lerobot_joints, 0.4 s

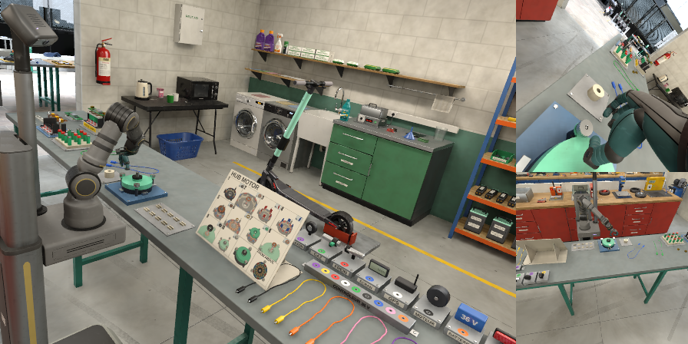R joints 13 25 54 111 15 28 -62, 373 313 104, 1 0 -100, 12 99 0, 22, tips 13 15 90, 14 63 92, 6 36 62. Torso joints 553. Base. Camera -422 -1215 773, 71 61 -34, 68 -71 15
{"j1.pos": 13.1, "j2.pos": 25.3, "j3.pos": 53.6, "j4.pos": 111.2, "j5.pos": 15.0, "j6.pos": 28.4, "j7.pos": -61.6, "grip.pos": 28, "thumb_x.pos": 13.0, "thumb_y.pos": 14.9, "thumb_z.pos": 90.3, "index_x.pos": 13.6, "index_y.pos": 63.5, "index_z.pos": 91.7, "middle_x.pos": 5.5, "middle_y.pos": 36.2, "middle_z.pos": 62.2, "t1.pos": 553.0, "forward.pos": 0.0, "left.pos": 0.0, "turn_left.pos": 0.0}

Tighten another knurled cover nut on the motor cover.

{"j1.pos": 11.4, "j2.pos": 47.1, "j3.pos": 52.7, "j4.pos": 78.6, "j5.pos": 1.8, "j6.pos": 65.9, "j7.pos": -87.6, "grip.pos": 28, "thumb_x.pos": 13.0, "thumb_y.pos": 14.8, "thumb_z.pos": 90.3, "index_x.pos": 13.6, "index_y.pos": 63.3, "index_z.pos": 91.7, "middle_x.pos": 5.5, "middle_y.pos": 36.1, "middle_z.pos": 62.3, "t1.pos": 553.0, "forward.pos": 0.0, "left.pos": -0.1, "turn_left.pos": 0.0}
